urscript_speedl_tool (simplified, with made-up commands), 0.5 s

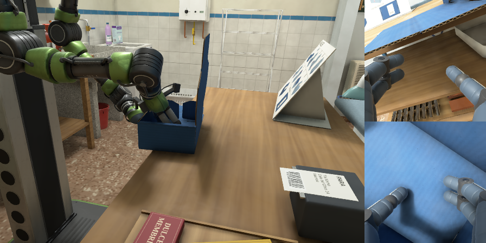R -25 323 728, 41 90 16, 49 -7 -87, 50, tips 0 -34 146, 12 33 147, -12 33 147. L -66 392 981, 95 16 -26, -31 43 -85, 58, tips 0 38 146, 12 -37 147, -12 -37 147. Base. Camera 1206, 1 37 93, 100 -3 0

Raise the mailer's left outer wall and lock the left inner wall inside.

right: speedl(in_tool([0.000, 0.000, 0.000, 0.00, 0.00, 0.00]), a=5)
right: rq_move(144)
right: set_thumb([0.000, 0.000, 0.000])
right: set_index([0.000, 0.000, 0.000])
right: set_middle([0.000, 0.000, 0.000])
left: speedl(in_tool([0.110, -0.049, -0.004, 0.05, 0.21, 0.20]), a=5)
left: rq_move(138)
left: set_thumb([0.000, 0.000, 0.000])
left: set_index([0.000, 0.000, 0.000])
left: set_middle([0.000, 0.000, 0.000])
set_base([0.000, 0.000, 0.000])
